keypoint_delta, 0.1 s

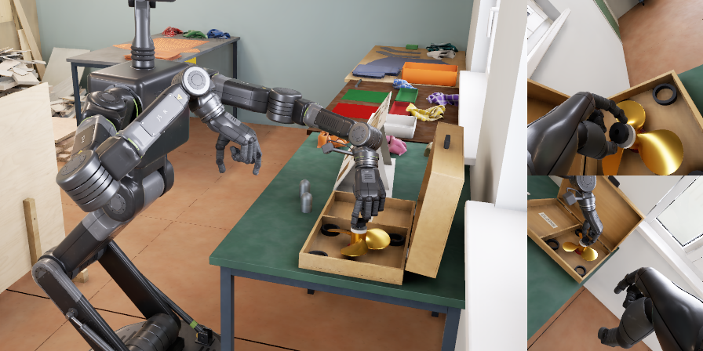R -47 474 1275, 0 100 0, 99 0 -11, 41, tips 15 8 124, 15 85 126, 6 43 74, -10 40 66, -21 39 60. L 262 656 1389, 0 100 1, 0 -1 100, 7, tips -3 -31 124, 33 -62 125, 7 -44 70, -10 -40 63, -22 -40 57. Base. Camera 1556, 1 36 93, 100 -2 0

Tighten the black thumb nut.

R500500500496500501505500500t499499500i500500500m500500500r500500500l500500500 L500500500500501506500501494t502506500i497494500m500500500r500500499l500500500 B500500500
